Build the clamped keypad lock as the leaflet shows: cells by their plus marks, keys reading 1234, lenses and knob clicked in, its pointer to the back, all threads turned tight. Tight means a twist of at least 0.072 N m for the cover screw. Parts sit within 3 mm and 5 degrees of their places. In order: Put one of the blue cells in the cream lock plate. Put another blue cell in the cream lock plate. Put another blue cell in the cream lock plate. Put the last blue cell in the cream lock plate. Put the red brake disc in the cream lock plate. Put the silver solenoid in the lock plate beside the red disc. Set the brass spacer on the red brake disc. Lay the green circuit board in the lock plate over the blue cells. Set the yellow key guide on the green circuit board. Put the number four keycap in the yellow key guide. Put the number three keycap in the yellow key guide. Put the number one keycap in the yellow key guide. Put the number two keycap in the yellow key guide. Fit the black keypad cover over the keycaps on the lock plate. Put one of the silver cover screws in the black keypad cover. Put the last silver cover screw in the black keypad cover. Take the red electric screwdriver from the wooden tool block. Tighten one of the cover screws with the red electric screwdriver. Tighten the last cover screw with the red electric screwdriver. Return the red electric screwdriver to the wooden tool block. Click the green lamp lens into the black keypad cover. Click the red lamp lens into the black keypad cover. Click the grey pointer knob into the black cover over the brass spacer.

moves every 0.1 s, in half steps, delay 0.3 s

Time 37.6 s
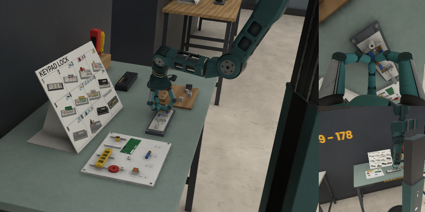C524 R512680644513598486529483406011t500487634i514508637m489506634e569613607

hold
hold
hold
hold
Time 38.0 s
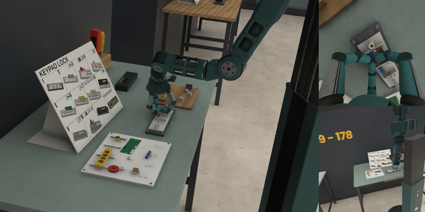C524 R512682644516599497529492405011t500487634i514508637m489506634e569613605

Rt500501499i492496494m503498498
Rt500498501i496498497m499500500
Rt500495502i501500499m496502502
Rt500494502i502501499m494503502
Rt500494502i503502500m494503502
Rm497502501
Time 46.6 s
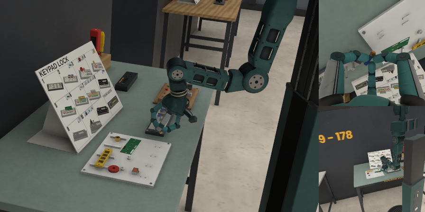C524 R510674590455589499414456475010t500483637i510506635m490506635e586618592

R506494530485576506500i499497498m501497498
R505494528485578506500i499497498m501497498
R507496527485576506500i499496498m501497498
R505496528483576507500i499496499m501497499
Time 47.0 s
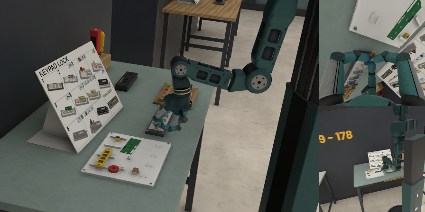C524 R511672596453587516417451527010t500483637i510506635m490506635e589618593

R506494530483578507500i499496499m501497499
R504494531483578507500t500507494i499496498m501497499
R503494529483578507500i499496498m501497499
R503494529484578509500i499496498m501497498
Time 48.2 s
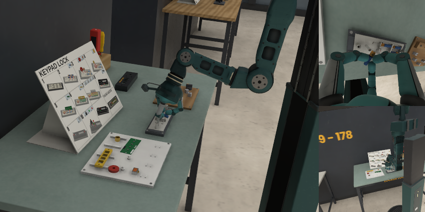C524 R515670615491594533553476581010t500483637i510506634m490506634e593619595

R509494531485570517500
R506494530488568518500
R506496530488566518500
R506500530488560518500
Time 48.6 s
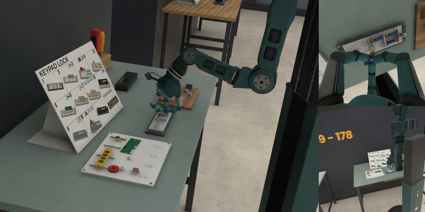C524 R516668622497597525589491545010t500483637i510506634m490506634e595619594

R505508528490554517500
R504524520493544514500
R505540511495532509500
R504542505499518503500
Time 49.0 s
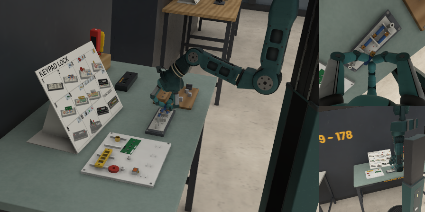C524 R518668628495598518600506500010t500483637i510506634m490506634e599619593

R501532502504506500500
R498518501
hold
hold
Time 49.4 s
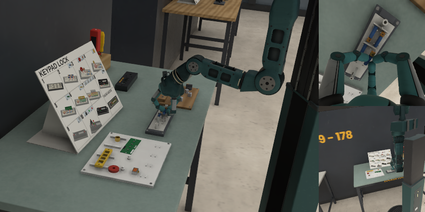C524 R518675630493598516597510480010t500483637i510506634m490506634e600619592

hold
hold
R500500500500502500500
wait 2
R502504499
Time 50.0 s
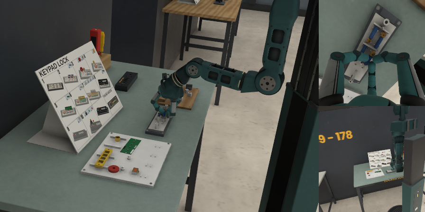C524 R518677630493598517597511480010t500483637i510506634m490506634e601619592

R502508499
R504508498500498500500
R501506497
R500506496
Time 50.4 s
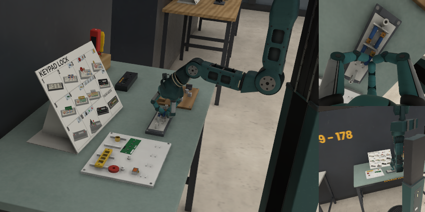C524 R518677630493598518597511479010t500483637i510506634m490506634e601619592

R500504494497500499500
R498502496496500500500
R500504500494500502500
R501508502486500504500
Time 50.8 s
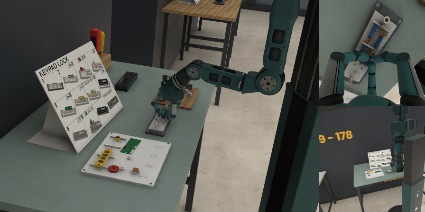C524 R518679630493598518597511480010t500483637i510506634m490506634e601619592

R501512502480500504500
R499510503482500503500t500507496i499499500
R500508500488500503500t500508496i498499499m504498498
R500504500494500502500
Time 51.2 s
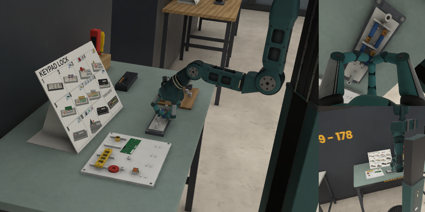C524 R519680629492599512597510480009t500483637i509505633m491505634e600619592

hold
hold
Rt500506496i501500501m502499499
Ri502501502m501499500
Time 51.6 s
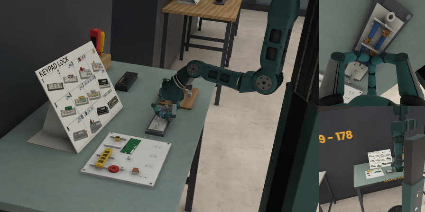C524 R518681629489599502597511479007t500484638i507504632m491505634e599619593

Rt500505497i503502502
R502502499t500503498m499500502
Ri503502502
R502502499m498501502
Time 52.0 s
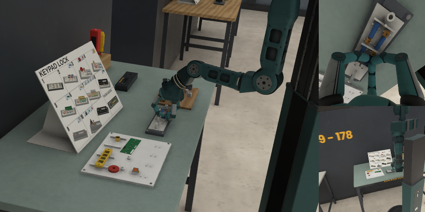C524 R518681629489599502597511479006t500485637i507504633m491505633e599619593

R502494499
R502486499
R502474499509500496500i500500501m500500501
R503468501519500494500t500501500i501501502m498501502
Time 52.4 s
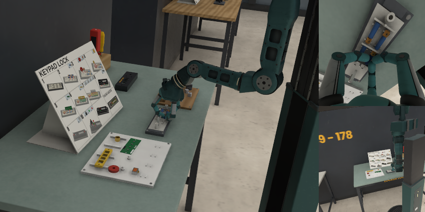C524 R518681629489599502597511479007t500485637i509505634m492505634e599619593

R501482502522500495500
R501502502516500498500
R498508501510500498500
hold
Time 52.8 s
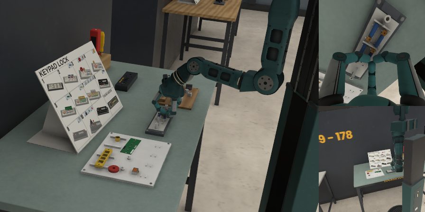C524 R519677630492599509597510479008t500487636i510506635m490506636e600619592

hold
hold
hold
hold
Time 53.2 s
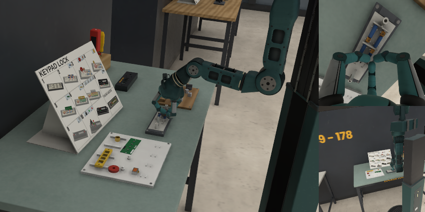C524 R519677630493598517597510480010t500487636i511506636m489507637e601619592

hold
R500488500t500495500i505503500m495503500
R500472500t500490500i509505500m491505500
R500446500
R500426500
R500436500
